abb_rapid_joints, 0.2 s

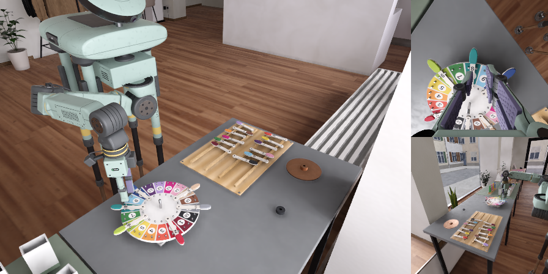R joints 94 111 -77 102 -67 97 139, 593 -291 91, 0 0 -100, -80 60 0, 24. Torso joints 551. Base. Camera 1204 -535 690, -61 57 -55, 68 73 -1
MoveAbsJ [93.8,110.7,-77.3,102.2,-66.8,97.1,139.4], vmax, fine, tool0;
g_MoveTo 23.7;
Set_torso [551.3];
Set_base [0.0,0.0,0.0];

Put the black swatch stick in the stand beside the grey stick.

MoveAbsJ [89.6,110.7,-75.2,105.9,-65.9,97.8,132.9], vmax, fine, tool0;
Set_base [-0.1,0.0,0.0];
